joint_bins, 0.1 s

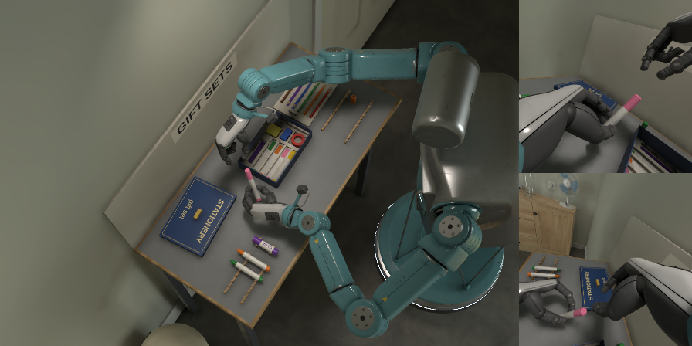R joints 99 4 -47 57 66 -79 20, 673 30 191, -16 30 -94, 87 50 1, 12, tips 15 28 124, 15 66 126, 6 44 74. L joints 75 45 -76 114 10 -45 139, 631 72 71, 38 -81 -45, -91 -42 0, 10, tips 16 -35 124, 24 -60 125, 7 -59 125. Torso joints 163. Base. Camera 454 780 1799, 9 -40 -91, -100 -7 -7

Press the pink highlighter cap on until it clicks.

137 129 132 122 132 121 124 31 128 128 128 128 128 128 128 128 128 149 124 116 122 164 128 99 0 128 128 128 128 128 128 128 128 128 128 128 128 128
